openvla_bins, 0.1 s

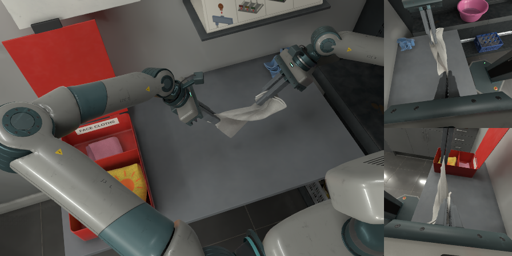R 219 -92 1038, -61 59 52, -30 -79 54, 7. L 69 -29 977, 60 32 73, 25 79 -56, 3. Base. Camera 1126, -6 -55 -83

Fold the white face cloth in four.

121 136 132 125 121 133 12 126 121 122 126 118 133 0 128 128 128
